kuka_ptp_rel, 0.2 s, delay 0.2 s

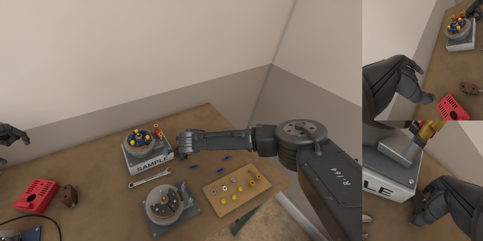R joints 77 17 -110 82 39 -54 83, 577 -13 12, 0 0 -100, 99 14 0, 39, tips 12 4 105, 12 75 105, 5 37 62, -8 34 55, -18 33 50. L joints 99 101 -92 115 94 -60 -4, 420 431 246, 0 0 -100, -95 31 0, 34, tips 12 -7 105, 13 -71 105, 5 -36 62, -9 -34 55, -18 -32 50. Torso joints 734. Base. Camera 136 0 610, 73 -2 -68, -3 -100 0

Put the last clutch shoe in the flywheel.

R: GRIP(29.6)
R: SET_thumb({thumb_x 0.0, thumb_y 2.2, thumb_z 0.0})
R: SET_index({index_x 0.0, index_y -2.9, index_z 0.0})
L: GRIP(34.0)
